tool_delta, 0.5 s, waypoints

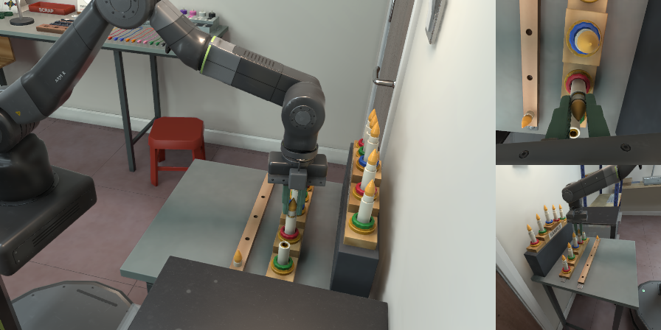R 112 560 707, 0 100 0, 100 0 -5, 17. Base. Camera 680, 2 54 84, 100 -4 0

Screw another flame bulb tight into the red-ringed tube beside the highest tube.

R500499502500500627496 B500500500
